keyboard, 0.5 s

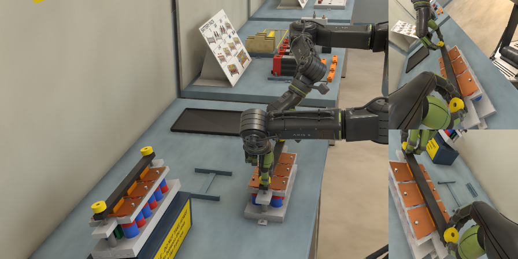R 235 699 1506, 0 100 0, -95 0 -30, 20, tips 9 29 123, 25 62 125, 5 65 125, -10 42 56, -22 42 51. L 154 699 1249, -1 100 1, -22 0 -98, 19, tips 21 -29 124, 24 -64 125, 4 -62 125, -10 -42 56, -22 -41 51. Base. Camera 822, -2 40 91, 100 4 0

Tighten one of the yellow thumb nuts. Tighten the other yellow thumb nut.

R> z9 thumb -13 -36 12 index 4 19 5 middle 0 21 8 ring 0 2 -1 L> z9 thumb 7 34 11 index 2 -21 6 middle -1 -19 7 ring 0 -2 -1
